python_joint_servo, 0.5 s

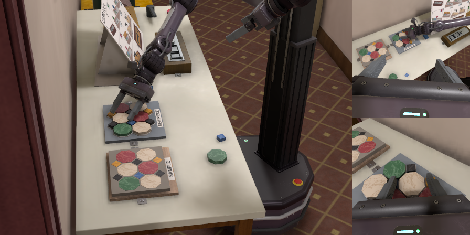R joints 49 -3 -61 44 -3 -28 -130, 741 91 889, 78 30 -55, 36 -93 0, 66. L joints 0 105 18 94 -65 50 -120, 496 371 1248, 37 -64 -68, -86 -51 1, 110. Torso joints 782. Base. Camera 1411 1453 1920, -45 -69 -57, -84 54 0
right.servo_j([0.861, -0.045, -1.073, 0.767, -0.044, -0.489, -2.265])
right.gripper.move(0.066)
left.servo_j([-0.008, 1.833, 0.308, 1.649, -1.127, 0.876, -2.091])
left.gripper.move(0.110)
torso.move(0.782)
base.move(0.000, 0.000, 0.000)

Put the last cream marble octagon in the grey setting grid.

right.servo_j([0.851, 0.024, -1.055, 0.933, -0.082, -0.590, -2.250])
right.gripper.move(0.090)
left.servo_j([-0.006, 1.832, 0.309, 1.651, -1.129, 0.875, -2.090])
